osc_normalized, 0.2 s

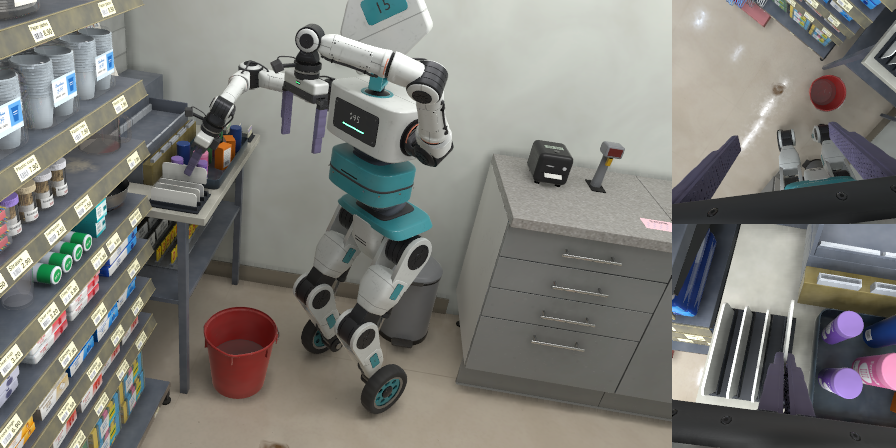R 502 -388 88, 29 -29 -91, -71 -71 0, 3. L 428 107 381, 0 0 -100, 0 -100 0, 128. Base. Camera 1307 1252 952, -59 -64 -49, -78 62 12

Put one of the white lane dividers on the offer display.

[0.030, -0.106, 0.239, 0.000, 0.000, 0.000, 1.00, 0.000, 0.000, 0.000, 0.000, 0.000, 0.000, -1.00, 0.000, 0.000, 0.000]
